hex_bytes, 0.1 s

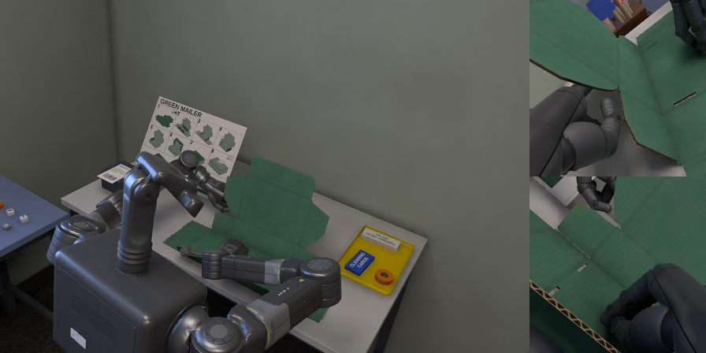R 1 1002 1125, 13 91 38, 32 -40 86, 0, tips 16 53 118, 26 50 126, 5 44 121, -10 44 55, -22 42 50. L -38 974 1329, 31 94 -14, -85 34 39, 0, tips 32 -83 87, 29 -145 95, 6 -40 64, -10 -38 59, -20 -34 59. Base. Camera 1016, 5 52 85, 99 -10 0

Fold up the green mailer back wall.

800800800800800800FFF8008008008008008008008008008037F481A8017FD8118478127C976D83B885FFF8008008007E97F47F0800800800800800800800800800800800800
